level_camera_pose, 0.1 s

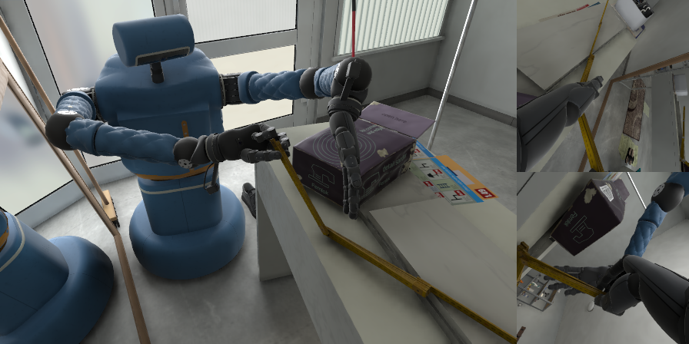R 36 341 564, 61 -25 -75, 75 -12 65, 3, tips 16 35 123, 24 55 124, 6 54 124, -13 42 57. L 91 352 500, -80 41 -44, -60 -63 50, 27, tips 58 -103 74, 33 -140 100, 6 -153 101, -22 -145 97. Camera 1264, -1 57 82, 100 2 0
R509585391561475425575488565003t500500500i500500500m500500500r500500500 L523588375420541456440437550027t500500500i500500500m500500500r500500500

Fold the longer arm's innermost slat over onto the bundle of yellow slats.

R510587394563471428575498566000t504532485i499485493m500484491r500499500 L523588375420541456440437550026i500501500m500499499r501501500
